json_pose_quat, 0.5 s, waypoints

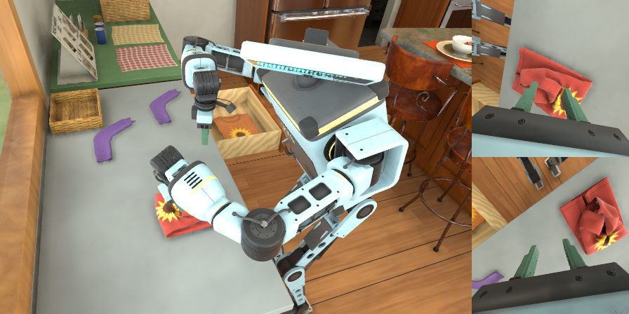R 373 -151 991, 1 -1 -100, 33 94 -1, 48. L 483 63 917, -27 -12 -95, 94 19 -29, 49. Base. Camera 631 786 1741, -28 -70 -65, -94 33 5
{"right": {"position": [0.373, -0.151, 0.991], "rotation": [0.003, 0.168, 0.986, -0.005], "gripper": 0.048}, "left": {"position": [0.483, 0.063, 0.917], "rotation": [0.067, -0.624, -0.767, 0.135], "gripper": 0.049}, "base": [0.000, 0.000, 0.000]}

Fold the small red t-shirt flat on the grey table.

{"left": {"position": [0.490, 0.045, 0.905], "rotation": [0.064, -0.693, -0.700, 0.160]}}
